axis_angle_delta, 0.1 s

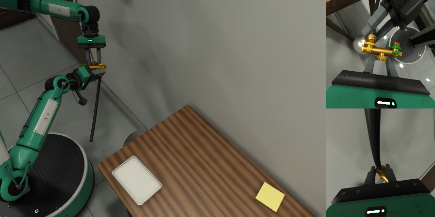R 476 -151 127, 91 18 -39, -42 39 -82, 30. L 491 -74 128, -28 -34 -90, -78 63 0, 33. Camera 183 -947 891, 39 48 -78, 77 -63 0

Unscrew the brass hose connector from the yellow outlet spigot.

right position: -0.1 -0.1 0.0; rotation: -0.68 -0.73 -0.03 16.4; gripper: 1.7
left position: 0.1 0.2 0.0; rotation: -0.28 -0.82 0.49 0.1; gripper: 1.7
